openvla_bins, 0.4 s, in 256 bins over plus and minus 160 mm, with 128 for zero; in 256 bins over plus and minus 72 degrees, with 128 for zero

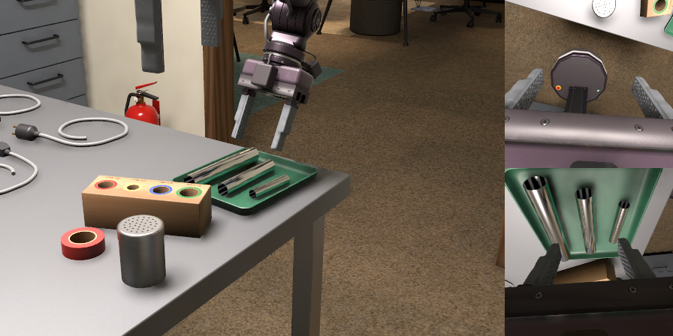R 9 -49 1153, -30 95 -1, 79 24 -56, 70. L -70 -124 724, 0 92 39, 41 -36 84, 110. Camera 482, 0 -92 -39

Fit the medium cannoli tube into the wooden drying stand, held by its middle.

121 152 129 127 128 129 81 128 128 128 128 128 128 255
